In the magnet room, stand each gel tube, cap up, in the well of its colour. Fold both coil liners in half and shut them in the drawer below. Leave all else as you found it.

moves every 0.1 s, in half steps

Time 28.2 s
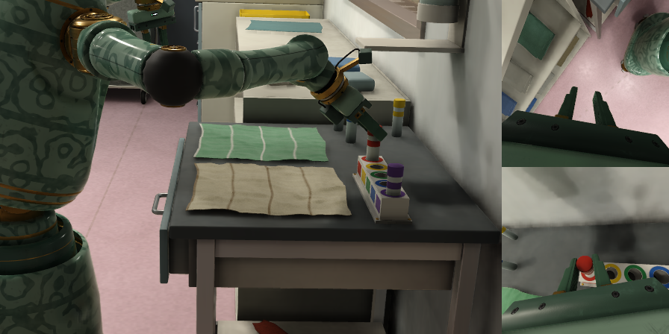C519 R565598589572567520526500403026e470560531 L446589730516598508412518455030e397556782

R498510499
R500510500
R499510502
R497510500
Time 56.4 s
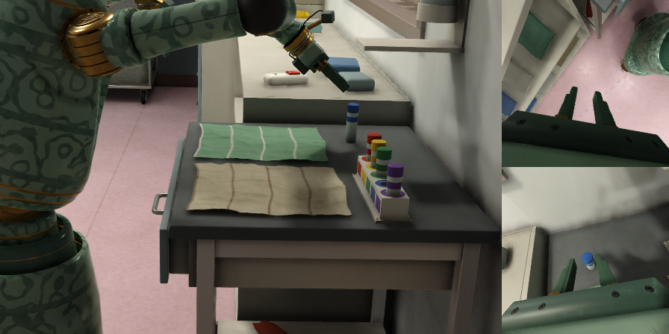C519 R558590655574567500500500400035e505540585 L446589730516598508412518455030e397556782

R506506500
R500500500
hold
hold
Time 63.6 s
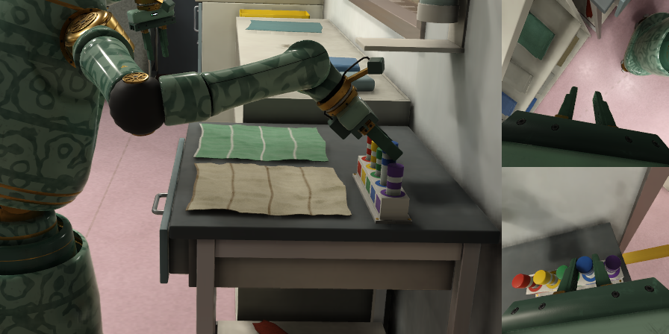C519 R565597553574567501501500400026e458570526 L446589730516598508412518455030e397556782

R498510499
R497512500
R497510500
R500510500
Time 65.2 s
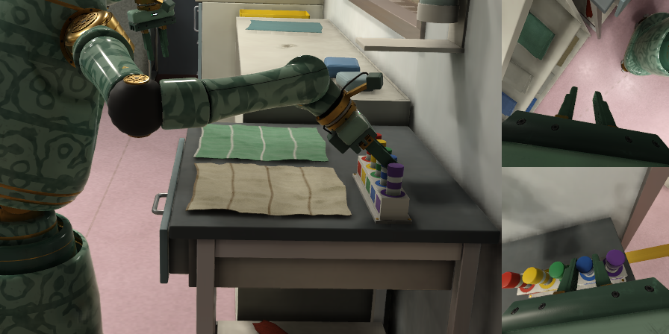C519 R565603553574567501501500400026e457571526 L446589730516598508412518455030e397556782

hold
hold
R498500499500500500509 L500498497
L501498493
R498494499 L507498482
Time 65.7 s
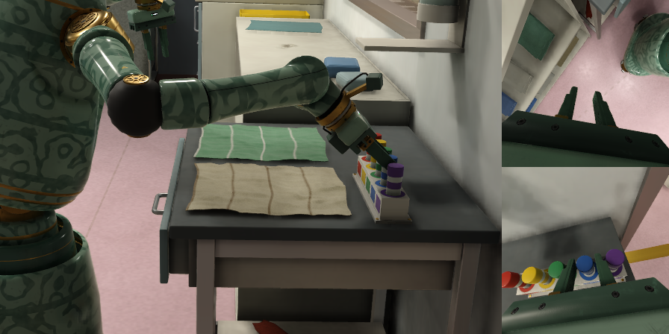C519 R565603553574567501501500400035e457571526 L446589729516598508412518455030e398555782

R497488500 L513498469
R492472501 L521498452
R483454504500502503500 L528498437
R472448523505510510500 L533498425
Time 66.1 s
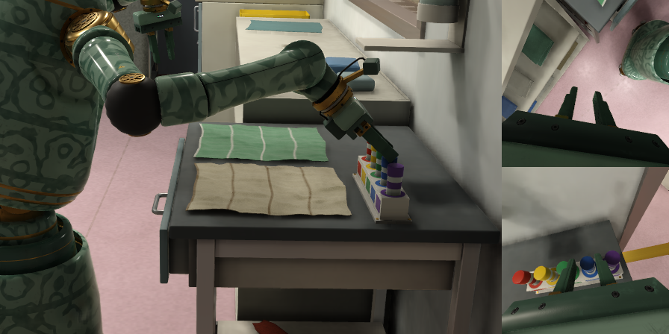C519 R562596554573568500499501400035e456570526 L451588717515599508412517455030e410554777

R461452545510522516500 L534496418
R452472567513534525500 L535496417
R447490586518542531500 L535496417e580496432
R444498595519544533500 L538496416e573498428
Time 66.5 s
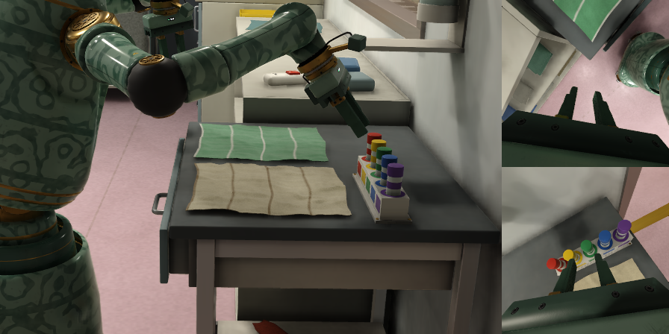C519 R552590570558581491472510405035e465563529 L460588699515599508412517455030e430552763

R441500595519544533500 L538498416
R439498595520546535500 L537496415e554480425
R441498595520544535500 L535496417
R442496598519544533500e560454552 L537496418500500497500
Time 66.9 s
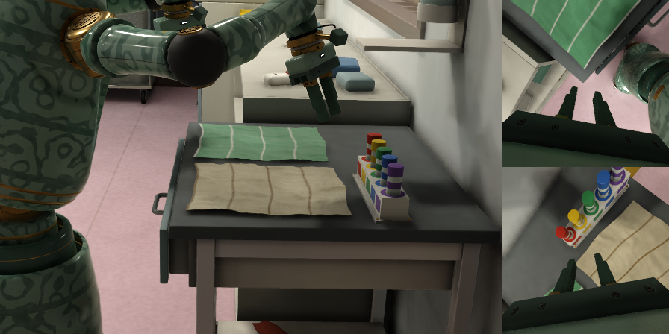C519 R539590591532594489439512422035e479553538 L468587680515599508412517455030e442549746

R440498596519544533500e555458556 L537496418
R441496595519544533500e547468556 L534496421
R445496590518540531500e542480549 L532498430
R456496575516534527500e534486540 L525498447
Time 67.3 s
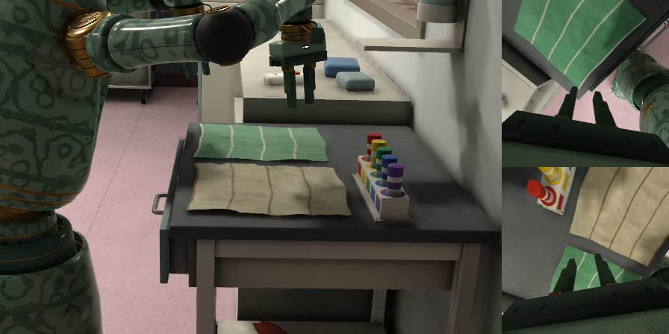C519 R528589611508600496416504446035e489546549 L475587664515598508412517455030e450547729

R467496556511526520500 L516496463
R478496534508514512500 L508496478
R488498516505506504500 L504498490
R496500505502502501500
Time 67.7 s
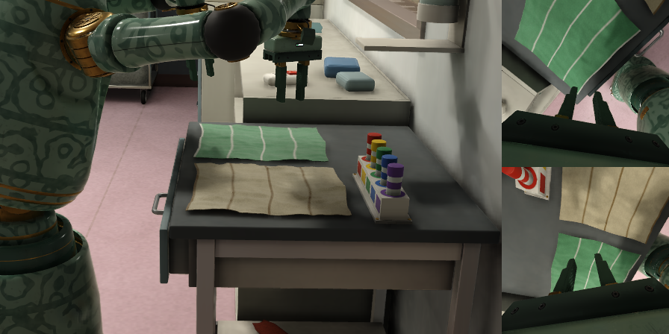C519 R524589617500600500411500454035e493546553 L477586660516598508412518455030e451546724

hold
hold
L500500500
B500500499
B496502492
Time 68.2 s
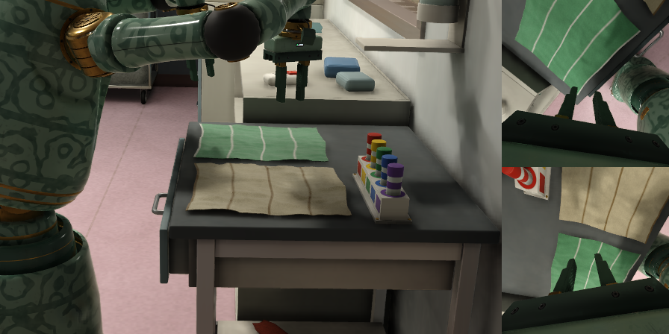C519 R524589617500600500411500454035e493546553 L477586660516598508412518455030e451547724

B490505478
R496496499 B483508463
B478511450
B474514440
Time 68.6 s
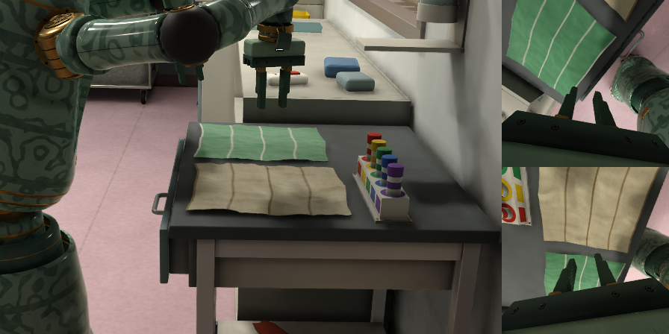C519 R511589599500600500406500466035e476545541 L470586646517598506407518467030e452547715

B471515433
B469516430
B469516431
B472515437
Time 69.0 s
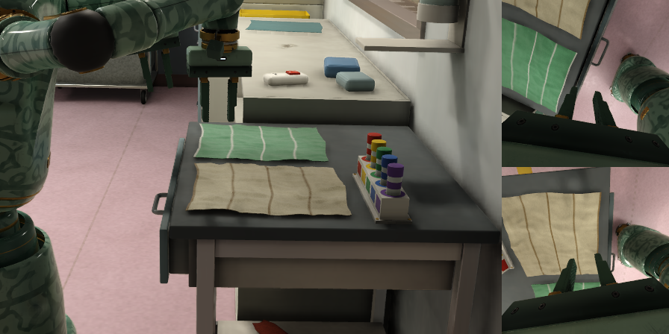C519 R484589571500600500401500487035e438546523 L454586627518598502402518487030e452547698

B475513444
B480510454
B486507468
B493503484
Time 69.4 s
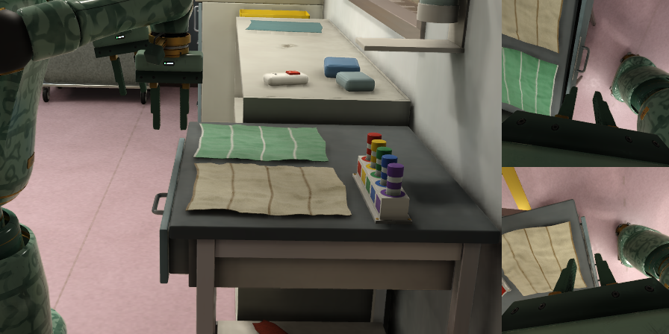C519 R466589558500600500400500499035e411546515 L444586617518598500402518499030e449547687

hold
hold
hold
hold
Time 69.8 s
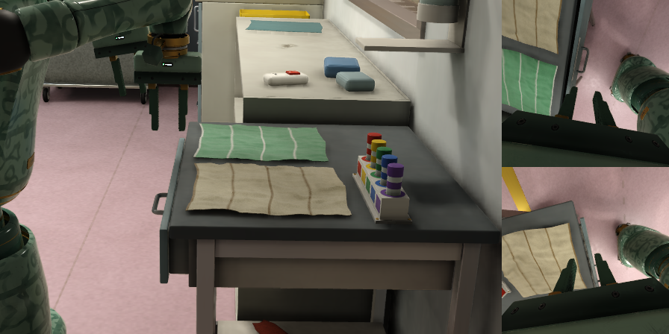C519 R467589558500600500400500499035e410546515 L444586617518598500402518499030e449547686

hold
hold
R500500503500500500523 L500502500500500500496
R503500508 L500508500500500497500
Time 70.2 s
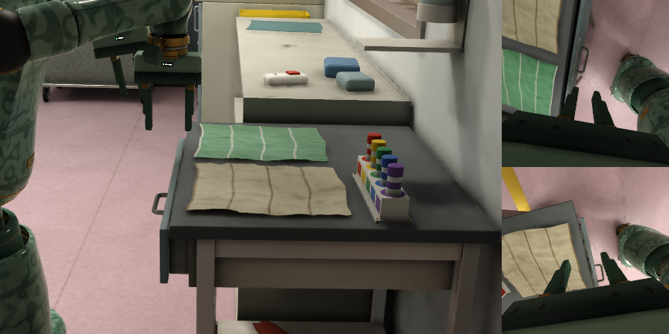C519 R467589559500600500400500499058e410546515 L444587617518598500402518499026e449547686

R514502523 L500524500500500494500
R525506538 L501540498501500490500
R538510554 L504560498499500486500e501516496
R549512569 L505580497500500482500
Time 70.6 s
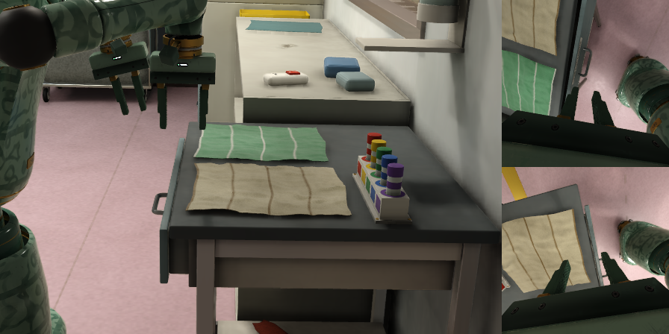C519 R474591568500600500400500499058e418545520 L445598616526596500404526499026e450550685

R554514578 L505590497500500479500e501526490
R557516584 L505594497498500477500e497520485
R557516584 L505594497500500479500e496520480
R558514585 L507592495500502479500e492520472
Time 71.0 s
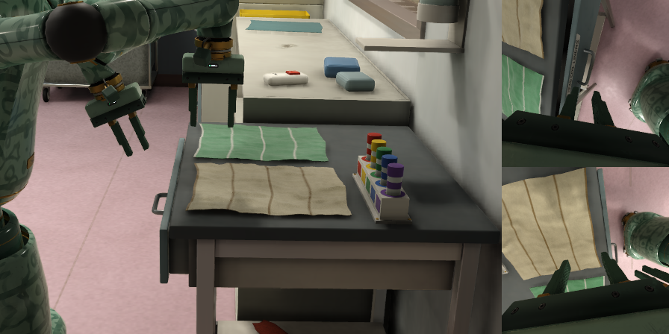C519 R486595586499600500400499499058e433544534 L446620615542591501409542499026e449555682

R560514584 L511582496499502480500e493518475
R560514584 L514568499499500486500
R557516584 L516558500
R557516584 L518552500500500497500
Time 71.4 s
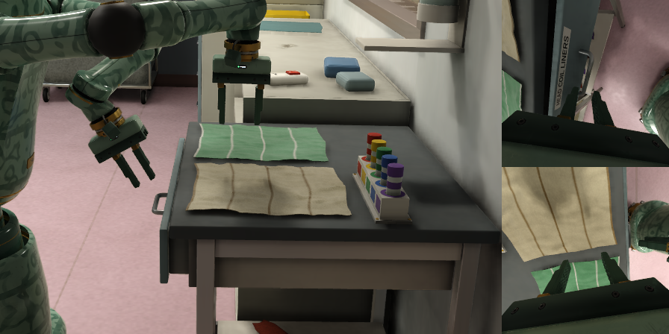C519 R499598605499600500400499499058e446546553 L450635615550587501413550499026e448561677

R557514581 L521548500
R552512574 L524544500
R541510559 L521538500
R531508543 L518532500
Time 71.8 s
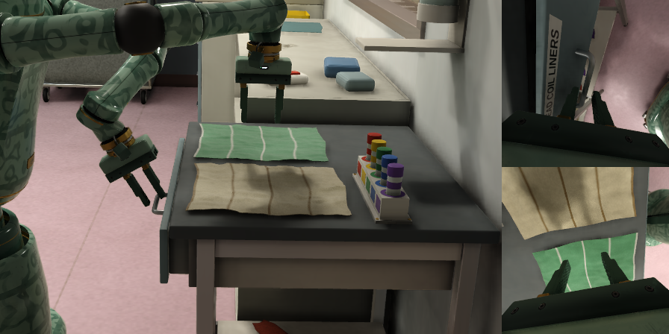C519 R509601619499600500400499499058e452548574 L455644615550587501413550499026e447568678

R519504524 L511520499
R509500511 L506508500
hold
R500498500
hold
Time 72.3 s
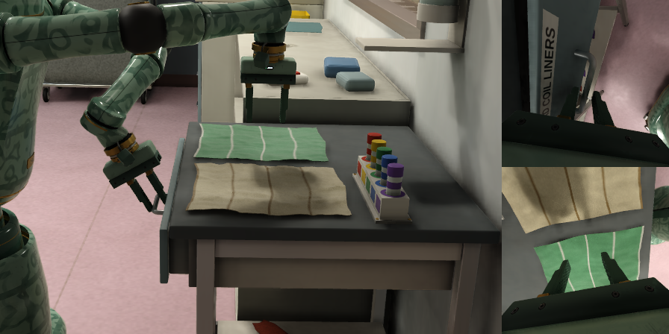C519 R512602622500600500400500499058e453549581 L457647615550587500413550499026e447570678

hold
hold
hold
L499498502
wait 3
L498498499500500500474
hold
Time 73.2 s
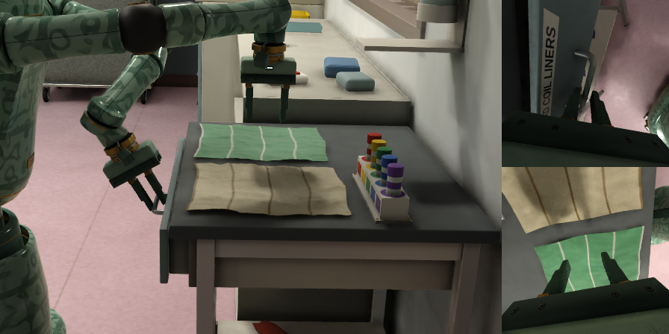C519 R512602622500600500400500499058e453549581 L457646615550586500414550499009e447570678

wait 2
L494500500
L492500501
L482500500500502506500
L469500499499502510500
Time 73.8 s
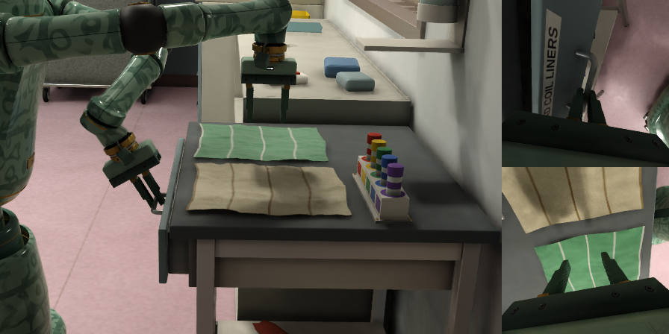C519 R512602622500600500400500499058e453549581 L456646615550587500413550499009e447570678

L448502499501502517500
L426502500502502525500
L409502501501502533500
L397504500503502537500
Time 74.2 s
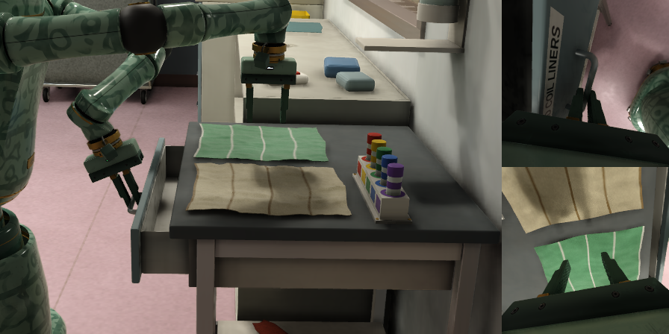C519 R512602622500600500400500499058e453549581 L444646615540592499408540498009e447571678

L391504501504502538500e494532500
L388504501504502541500
L394504500504502541500
L404504501504504535500
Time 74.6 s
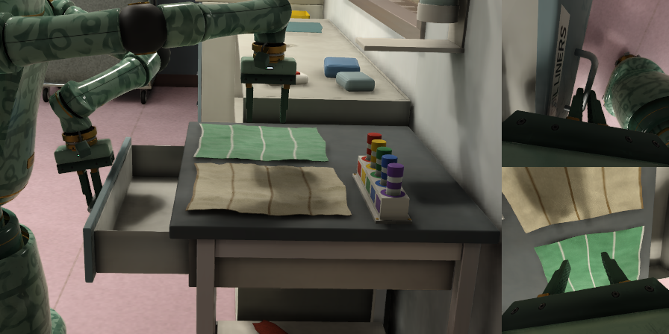C519 R512602622500600500400500499058e453549581 L421646614515599499401515498009e446577678

L419504501504504530500
L435504502505504525500
L453504502504504520500
L472504502504504514500
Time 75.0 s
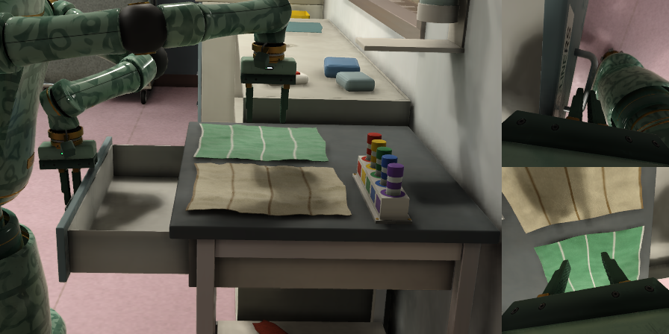C519 R512602622500600500400500499058e453549581 L412646614505600498400505498009e444581677

L482504503
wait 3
L498498499500500500500
hold
hold
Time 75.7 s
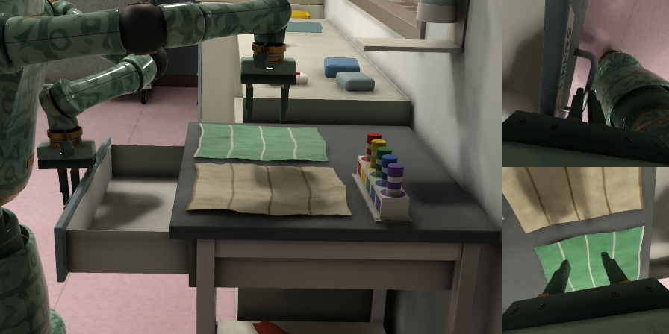C519 R512602622500600500400500499058e453549581 L411646614504600498400504498009e444581677

hold
L500500500
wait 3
L500500500500500500519
hold
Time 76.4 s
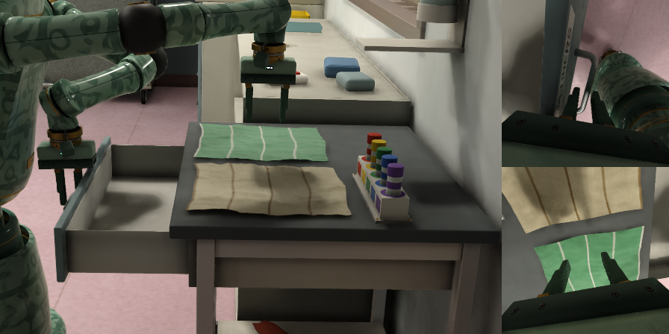C519 R512602622500600500400500499058e452549581 L411646614504600498400504498028e444581677

hold
L497498500
hold
L493498502502502504500
L490494502503502508500
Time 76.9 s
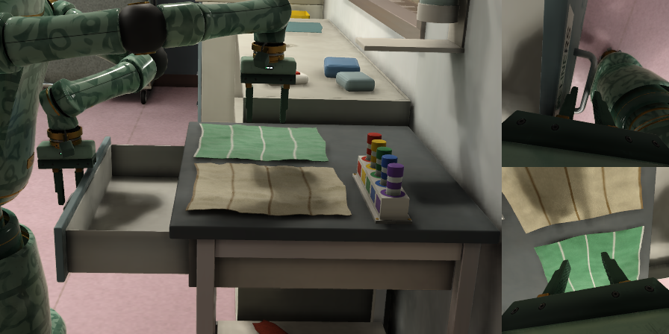C519 R512602622500600500400500499058e453549581 L410646615503600499400503499028e444581677

R499500502 L494476500
L500454500
L503432500
R498500499 L506416502
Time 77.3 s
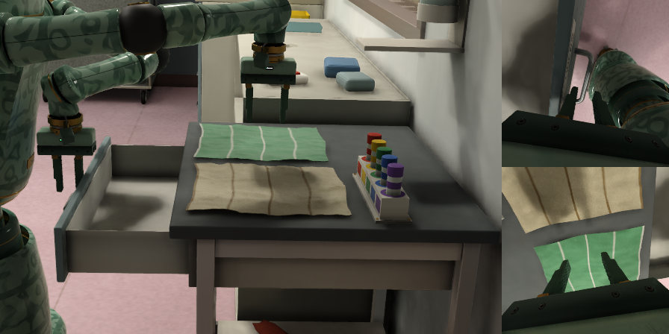C519 R512602622500600500400500499058e453549581 L410639615500600500400500499028e446576677

R498502499500502500500 L515410510
R500504500 L528416519
R499504502 L551436536502502501500e519462551
R499504502 L567460551
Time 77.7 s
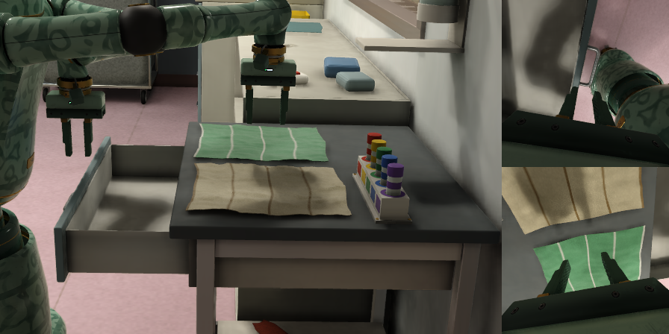C519 R512603622500600500400500500058e453550581 L415620618500600499400500500028e449565683

R500504500 L579478558502502501500
R498506499500502500500 L582486561502502501500
R498508499 L581488562
R497508500500502500500 L579490561502500501500
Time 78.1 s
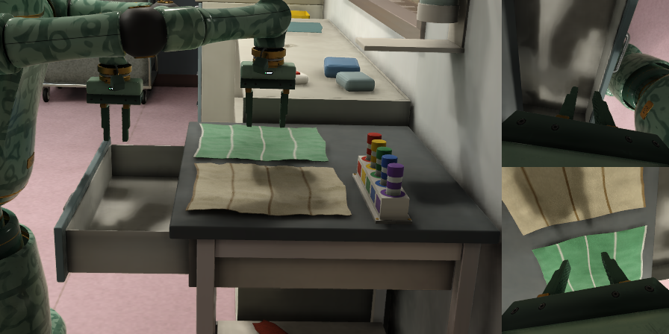C519 R512604622500600500400500501058e453551580 L435615632499600500400499501028e452560702

R497508500 L581490560502502501500
R498510499500502500500 L579490558
R498510499 L579490561
R497508500500502500500 L579490561502502501500
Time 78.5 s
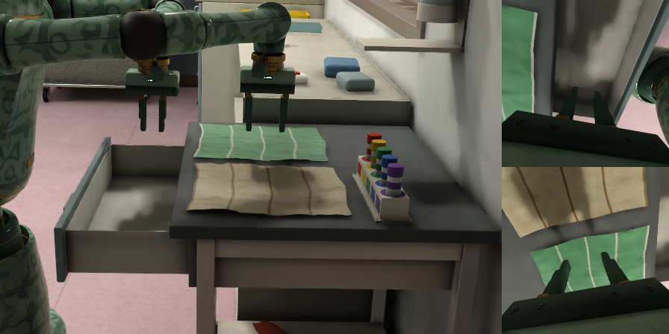C519 R512607622500600500400500502058e453552580 L453613646498600500400498502028e451556718

R497508500 L581488560e490490545
R498508499500502500500 L579488558
R498508499 L581490560
R497506500 L579490558503502500500
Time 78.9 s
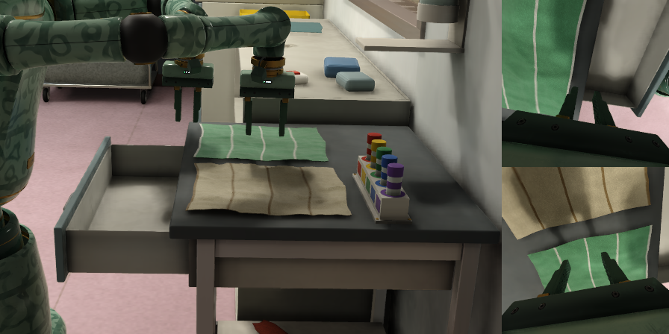C519 R512609622500600500400500504058e453553579 L471611659497600500400497503028e449553727

R497506500 L582490555
R498506499500502500500 L586492548500502500500
L589498540500502500500
R500502500 L594502532
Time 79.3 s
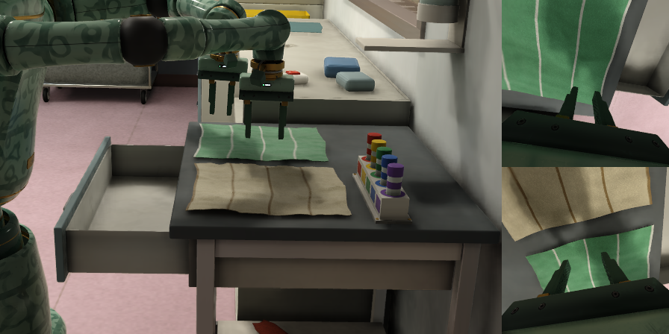C519 R511610622500600500400500504058e453554579 L490610670496600501400496505028e449551727

L592504522501502498500
L585504512
R497500500 L567506502
L549506498501500498500
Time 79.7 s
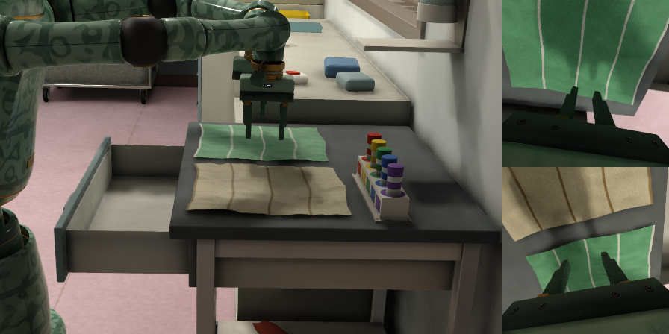C519 R512611622500600500400500504058e453554579 L507611674496600501400496506028e451552715

L528504498
L511500496
hold
hold
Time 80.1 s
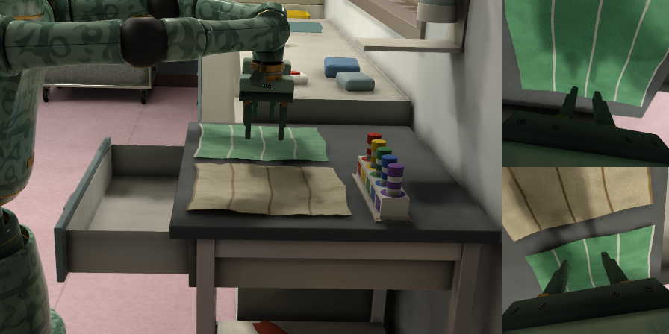C519 R511611622500600500400500504058e453554579 L512611674496600502400496506028e452553709

L500500500
hold
hold
R500500500 L498500499500500500530
